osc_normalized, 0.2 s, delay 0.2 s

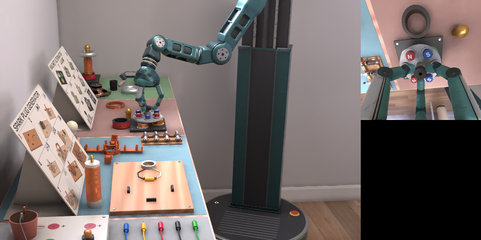R 412 -381 882, -1 0 -100, -97 25 1, 29, tips 0 -23 151, 18 10 151, -21 12 151. Base. Camera 2236 277 1470, -91 -26 -31, -28 96 1

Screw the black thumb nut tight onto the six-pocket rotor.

[0.002, -0.003, -0.003, -0.013, -0.007, 0.658, 0.65, 0.000, 0.000, 0.000, 0.000, 0.000, 0.000, 0.000, 0.000, 0.000, 0.000, 0.000, 0.000]
